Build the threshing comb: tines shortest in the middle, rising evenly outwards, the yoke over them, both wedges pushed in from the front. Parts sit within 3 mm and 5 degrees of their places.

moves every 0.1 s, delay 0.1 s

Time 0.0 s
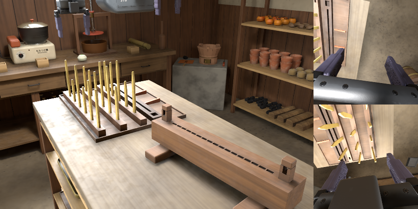C523 R424552537500600500415500448094e367463581 L516538594500600500585500552094e541431661

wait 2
L498500500500499501500
L496501500500498502500
L494502501501496503500
L492502501501495505500
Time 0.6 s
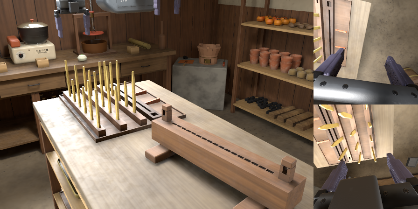C523 R424552537500600500415500448094e367463581 L514539594497600501584502555094e543432660

L489502501501493507500e518508496
L487502502502492508500e522511495
L486501502502490508500e524512495
L485500501503488510500e525514495
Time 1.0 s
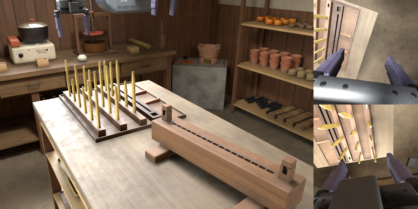C523 R424552537500600500415500448094e367463581 L508539595484599502573511567094e552436658

L485499501504487511500e528517495
L485498501505485512500e531520496
L485496501506483513500e533523497
L487495500507482514500e534526498
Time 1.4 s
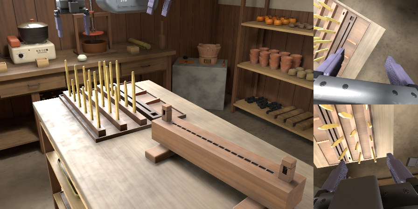C523 R424552537500600500415500448094e367463581 L502538595467594503555517582094e565445656

L490493499508480514500e536530500
L493492498510478515500e537534503
L497491497511477516500e536536506
L502490496513475516500e536539509
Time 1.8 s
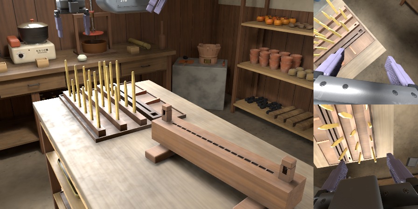C523 R424552537500600500415500448094e367463581 L499535594445584501521513597094e581459658

L508490495515473516500e535542512
L514492494516473516500e533544516
L520493493518472516500e530545520
L526496493520471517500e528547525
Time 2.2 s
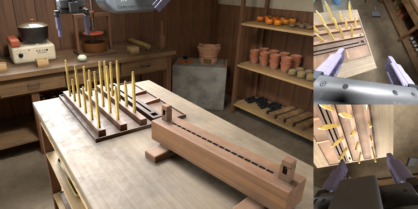C523 R424552537500600500415500448094e367463581 L506531591425566491474483595094e595478665

L533499494522470517500e525545530
L540503496524469516500e520543534
L546508499525469516500e518541540
L550512502526468516500e513537544
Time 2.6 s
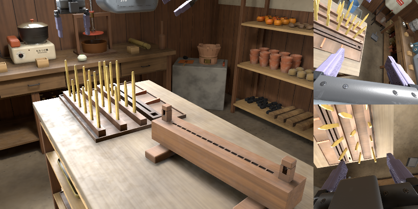C523 R424552537500600500415500448094e367463581 L522532590418553477447447566094e605498680

L554516506527468516500e509533547
L557520511528468516500e506527549
L558523517529468515500e501520551
L559526523529468514500e498516551
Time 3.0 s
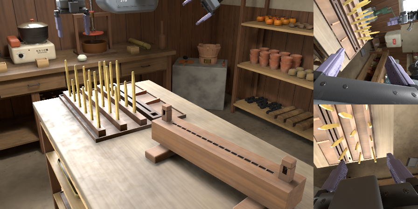C523 R424552537500600500415500448094e367463581 L547541595423547458445417507094e607510703

L560527528529468514500e495508551
L559527534529469513500e492501549
L556526539529469512500e490496546
L553524542528469511500e489488543
